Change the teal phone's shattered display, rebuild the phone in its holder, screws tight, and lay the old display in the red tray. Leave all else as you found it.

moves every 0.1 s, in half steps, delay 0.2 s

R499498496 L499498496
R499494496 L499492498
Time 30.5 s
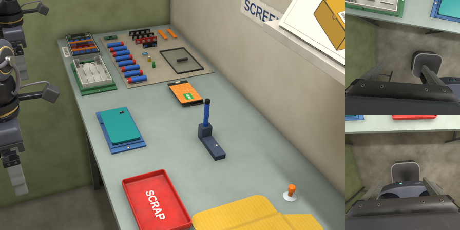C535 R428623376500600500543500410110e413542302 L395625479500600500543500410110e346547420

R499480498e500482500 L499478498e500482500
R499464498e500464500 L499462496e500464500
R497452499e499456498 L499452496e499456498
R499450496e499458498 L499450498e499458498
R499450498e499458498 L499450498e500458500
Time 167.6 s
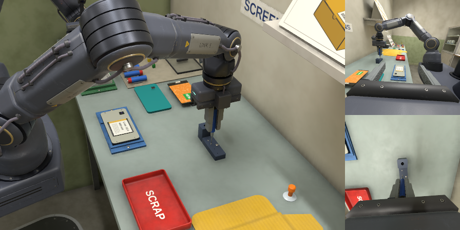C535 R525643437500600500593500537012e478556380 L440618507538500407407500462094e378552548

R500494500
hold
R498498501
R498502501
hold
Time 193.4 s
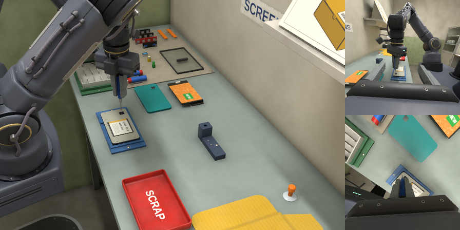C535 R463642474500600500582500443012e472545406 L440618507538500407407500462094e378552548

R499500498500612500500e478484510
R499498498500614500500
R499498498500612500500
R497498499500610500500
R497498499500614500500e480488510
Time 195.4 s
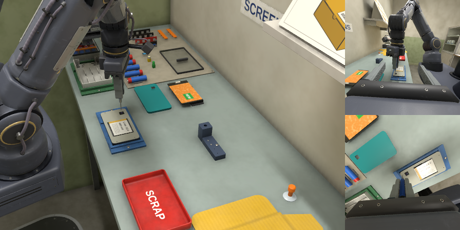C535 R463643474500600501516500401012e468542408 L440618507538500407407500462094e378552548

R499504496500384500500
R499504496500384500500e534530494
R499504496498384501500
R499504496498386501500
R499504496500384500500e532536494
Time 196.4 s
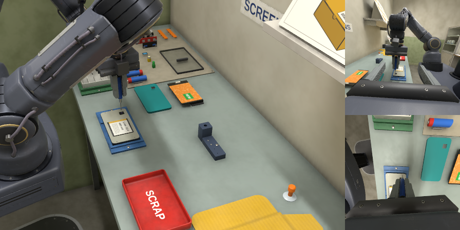C535 R463643474500600500575500566012e483557404 L440618507538500407407500462094e378552548

R499504498500384500500e530544499
R499504498498392501500
R501504497500430500500
hold
R499504496500494500500
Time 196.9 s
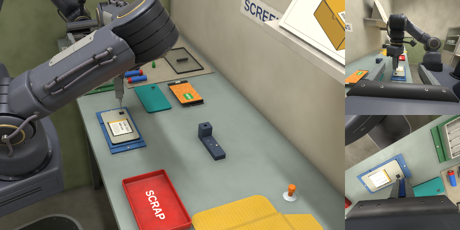C535 R463643474500600500484500599012e489565403 L440618507538500407407500462094e378552548

hold
hold
R499500498
R499496498500506500500
R499496498500546500500
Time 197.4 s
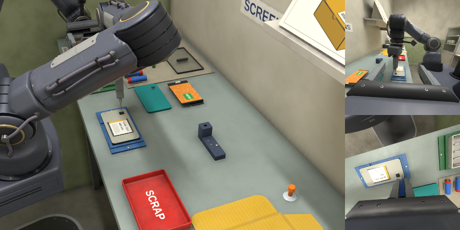C535 R463643474500600500479500598012e489565403 L440618507538500407407500462094e378552548

R499496498500590500500e483474500
R499498498500610500500
R499498498500610500500
R499498498500612500500e476466505
R499498498500612500500
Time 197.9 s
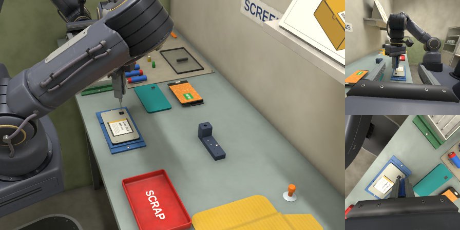C535 R463642474500600500554500584012e483558403 L440618507538500407407500462094e378552547

R499500498500614500500e477472507
R499498498500612500500
R497498499500610500500
R497498499500614500500e474474510
R499500498500612500500
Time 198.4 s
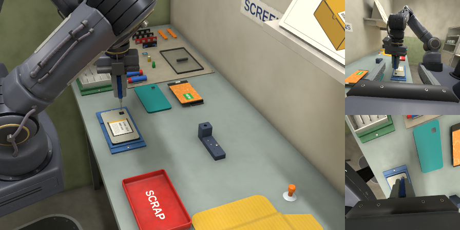C535 R463642474500600500600500493012e476549405 L440618507538500407407500462094e378552548

R499500498500610500500
R497498499500610500500e478480508
R497498499500612500500
R499498498500612500500
R499498498500612500500e478484508
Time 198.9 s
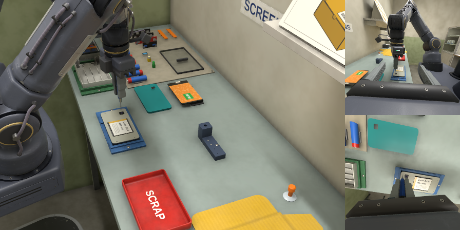C535 R463642474500600500542500409012e469543407 L440618507538500407407500462094e378552548

R499498498502614499500
R499500498500614500500
R497498499500612500500
R497498499500612500500e481488512
R499498498500612500500
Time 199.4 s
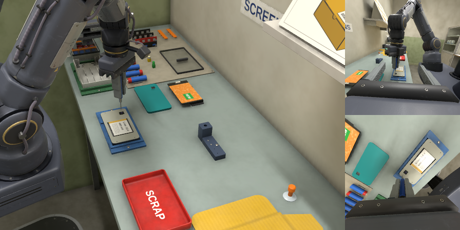C535 R463642474500600500440500420012e462538410 L440618507538500407407500462094e378552548

R501500497500602500500
R499502498499564498500
R497506499499512498500
R499506498500456500500
R499504498500410500500e526516490
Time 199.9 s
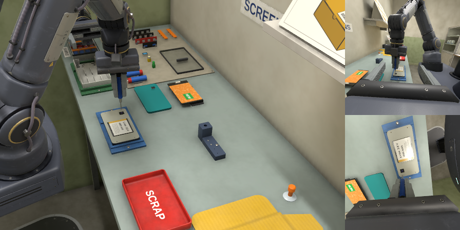C535 R463643474500600500403500477012e458536412 L440618507538500407407500462094e378552548

R499504498500390500500
R499504496501388502500
R499504496501384502500
R499504496500382500500e531520491
R499504496500386500500
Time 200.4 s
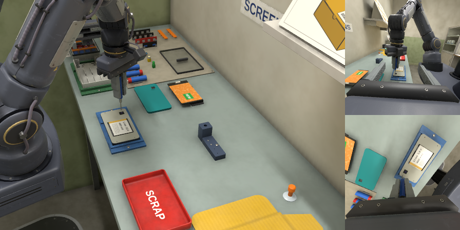C535 R463643474500600500463500407012e464539409 L440618507538500407407500462094e378552548

R499504496500386500500
R499504496498386501500e532524494
R499504496498386501500
R499504496500384500500
R499504496500382500500e531530492
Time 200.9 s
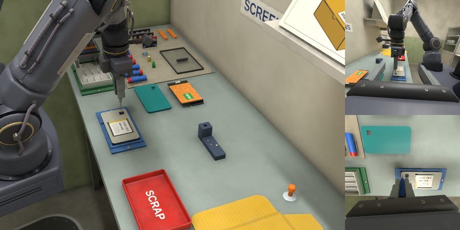C535 R463643474500600500563500423012e471544407 L440618508538500407407500462094e378552548

R499504496500384500500
R499504496498384501500
R499504496500386500500e535536495
R499504496500386500500
R499504496500386500500
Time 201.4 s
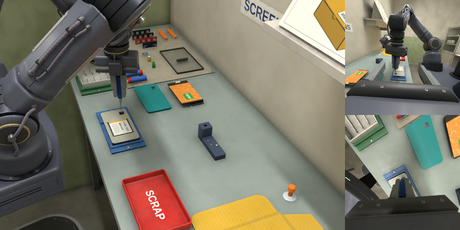C535 R463643474500600500598500519012e478551404 L440618508538500407407500462094e378552548

R499504498498384501500e531540497
R499504498498384501500
R499504496500386500500e530542495
R499504496500386500500
R500504496500392500500
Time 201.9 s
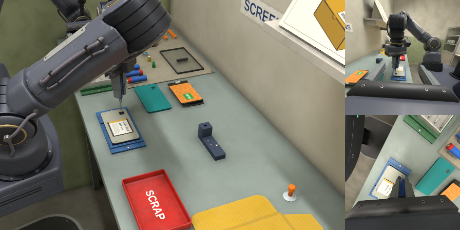C535 R463643474500600500531500595012e486561403 L440618507538500407407500462094e378552548

R501504497500432500500
R499504498500474500500
hold
hold
R499500498
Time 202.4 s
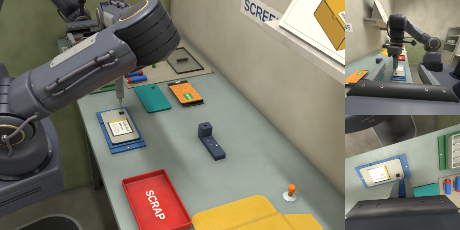C535 R463643474500600500479500598012e488565403 L440618507538500407407500462094e378552548

R499496498500508500500
R499496498500546500500e495490498
R499496498500588500500
R499498498500608500500
R499498498500612500500e477468502
R499498498500612500500
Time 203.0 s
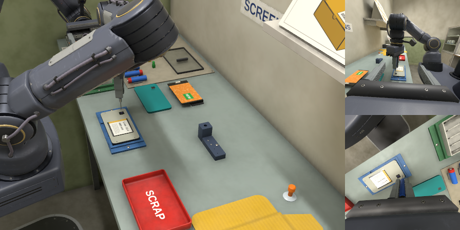C535 R463642474500600500524500597012e485560403 L440618507538500407407500462094e378552548

R499500498500614500500
R497498499500614500500e475470507
R497498499500612500500
R499498498500612500500
R499498498500612500500e475476507
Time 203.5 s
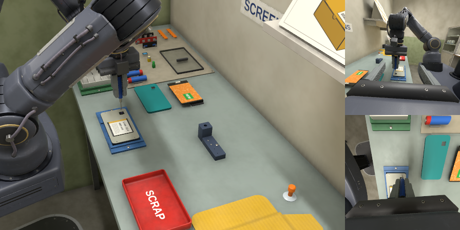C535 R463642474500600500597500525012e478551404 L440618507538500407407500462094e378552548

R499500498500610500500
R499500498500612500500
R497498499500612500500e476478509
R497498499500614500500
R499498498500614500500
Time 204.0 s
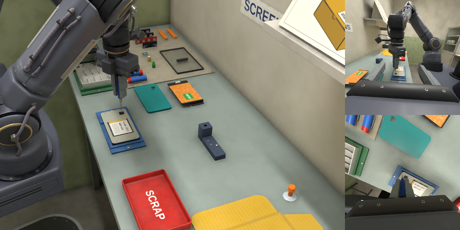C535 R463642474500600500569500427012e470544407 L440618507538500407407500462094e378552548

R499498498500614500500e478484508
R497498499500612500500
R499500498500612500500
R499498498501612497500
R499498498499612498500e483488511
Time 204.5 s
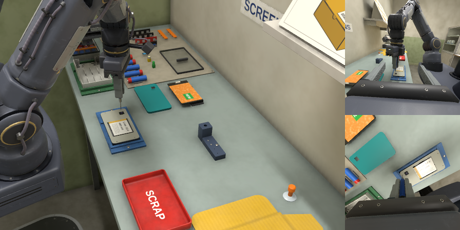C535 R463642474499600500468500405012e463539409 L440618507538500407407500462094e378552548

R497498499500612500500
R499500498500606500500
R499504498500566500500
R499506498502516499500
R499504498500454500500
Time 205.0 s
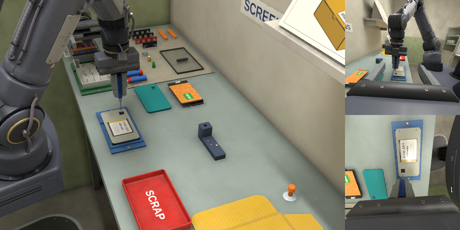C535 R463642474500600500403500475012e458536412 L440618507538500407407500462094e378552548

R499504498500406500500
R499504498500386500500e531520491
R499504496500382500500
R499504496500378500500
R499504496500380500500
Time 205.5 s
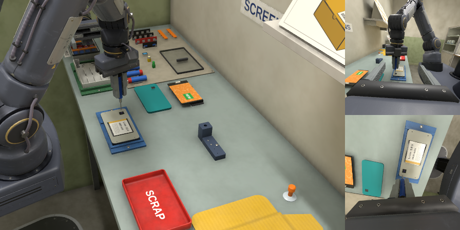C535 R463642474500600500437500422012e463539410 L440618507538500407407500462094e378552548

R499504496500382500500e533524492
R499504496498378501500
R499504496498378501500
R499504496498378501500
R499504496500380500500e535532491
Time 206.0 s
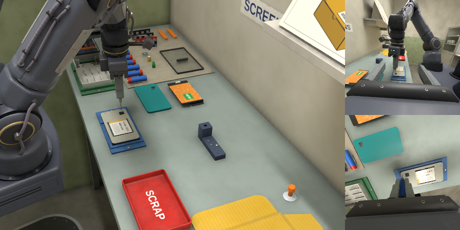C535 R463642474500600500542500409012e470543407 L440618507538500407407500462094e378552548

R499504496500382500500
R499504496500378500500
R499504498498378501500
R499504498498380501500e537538495
R500504496500382500500
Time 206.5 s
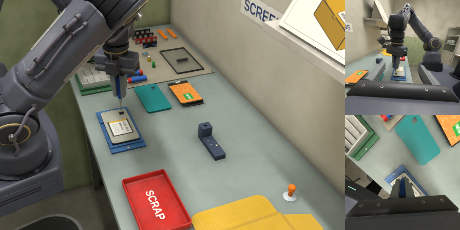C535 R463642474500600500600500499012e477550405 L440618507538500407407500462094e378552548

R500504496500382500500
R499504498500380500500e533542496
R499504498500382500500
R499504498500380500500e531544497
R499504498500380500500
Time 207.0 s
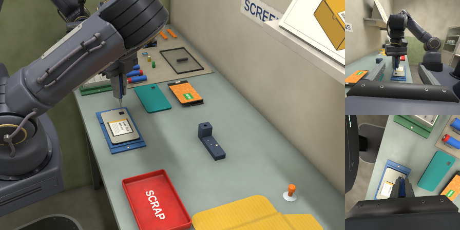C535 R463642474500600500545500589012e485560403 L440618507538500407407500462094e378552548

R499504498500390500500
R499504498500432500500e516530498
R499504496500472500500
hold
hold
